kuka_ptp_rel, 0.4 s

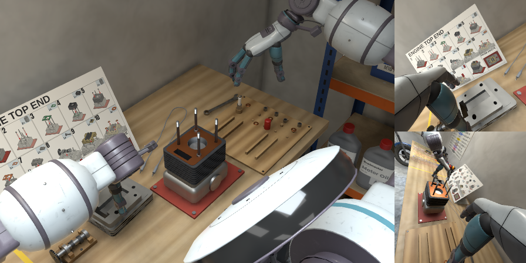R joints 23 99 26 90 127 -76 -48, 640 -578 1052, 2 1 -100, 61 79 2, 113, tips 21 -9 153, 30 124 154, 6 125 154. L joints 130 28 -88 117 57 -95 94, 700 -41 919, 2 0 -100, -99 -12 -2, 119, tips 21 14 152, 30 -130 154, 6 -131 154. Torso joints 285. Base. Camera -30 322 1786, 55 -53 -65, -70 -71 -1

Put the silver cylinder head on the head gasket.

R: PTP_REL {A1 -0.74, A2 0.24, A3 0.01, A4 -1.16, A5 0.85, A6 -0.62, A7 -2.50}
R: GRIP(112.8)
L: PTP_REL {A1 -0.29, A2 -0.37, A3 -0.04, A4 -0.51, A5 -0.06, A6 -0.49, A7 0.80}
